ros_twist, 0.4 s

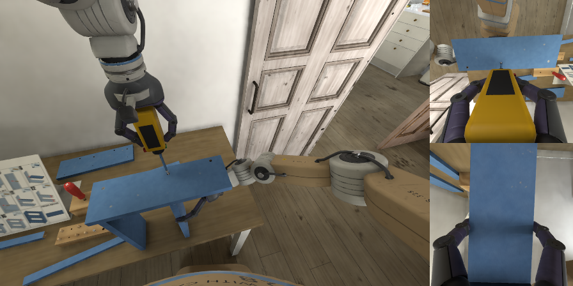R 329 109 226, -22 91 -34, -97 -23 0, 103, tips 0 -60 146, 0 59 147. L 359 122 485, -2 -2 -100, -23 97 -1, 34, tips 0 25 145, 0 -26 146. Base. Camera 93 -3 766, 66 -2 -75, -4 -100 0

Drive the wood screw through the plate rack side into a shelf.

right_twist: {linear: {x: 0.000, y: 0.000, z: 0.000}, angular: {x: 0.00, y: 0.00, z: 0.00}}
right_gripper: {position: 0.087}
right_thumb: {thumb_x: 0.000, thumb_y: 0.000, thumb_z: 0.000}
right_index: {index_x: 0.000, index_y: 0.000, index_z: 0.000}
left_twist: {linear: {x: 0.000, y: 0.000, z: -0.004}, angular: {x: 0.00, y: 0.00, z: 0.00}}
left_gripper: {position: 0.020}
left_thumb: {thumb_x: 0.000, thumb_y: 0.000, thumb_z: 0.000}
left_index: {index_x: 0.000, index_y: 0.000, index_z: 0.000}
cmd_vel: {linear: {x: 0.000, y: 0.000}, angular: {z: 0.000}}
